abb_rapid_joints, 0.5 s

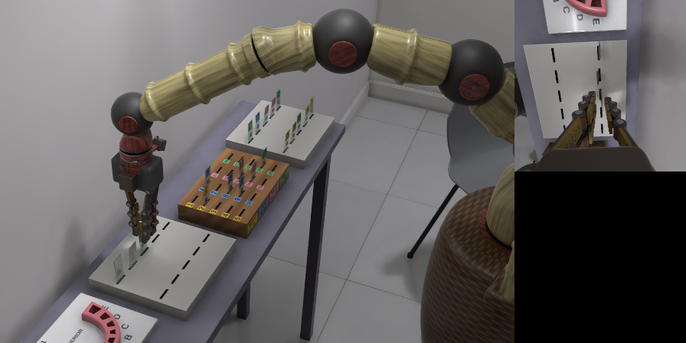R joints -36 50 18 52 0 60 -72, 664 453 95, 0 -1 -100, 95 31 0, 16. Torso joints 282. Base. Camera -284 1226 1083, 52 -63 -57, -76 -65 3
MoveAbsJ [-35.6,50.0,18.2,52.1,-0.2,59.5,-72.1], vmax, fine, tool0;
g_MoveTo 16.0;
Set_torso [281.8];
Set_base [0.0,0.0,0.0];

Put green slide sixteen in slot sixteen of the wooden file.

MoveAbsJ [-35.6,50.1,18.2,52.0,-0.3,59.7,-72.2], vmax, fine, tool0;
g_MoveTo 0.0;
